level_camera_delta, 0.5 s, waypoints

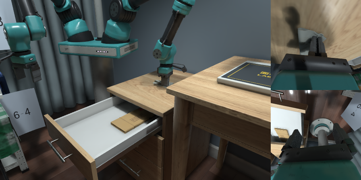R -486 260 775, 0 100 0, -91 0 42, 94. L 159 395 987, -3 100 -4, -51 -5 -86, 3. Camera 1011, -1 40 92, 100 3 0

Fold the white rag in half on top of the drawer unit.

R500500500 L502502502501500499501
